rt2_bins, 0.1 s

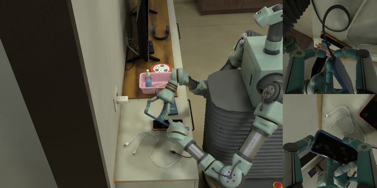R 536 7 143, 50 60 -62, -85 22 -48, 88, tips 0 -55 148, 40 24 148, -45 27 148. L 440 34 83, 2 -80 -60, 49 53 -69, 23, tips 0 21 132, 16 -10 132, -16 -10 132. Base. Camera 507 1217 1280, 6 -77 -63, -100 -2 -7

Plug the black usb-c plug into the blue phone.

0 128 128 128 128 128 128 124 128 128 128 128 128 128 128 128 128 128 128 128 128 128 128 207 128 127 128 128 128 128 128 128 128 128 128 128
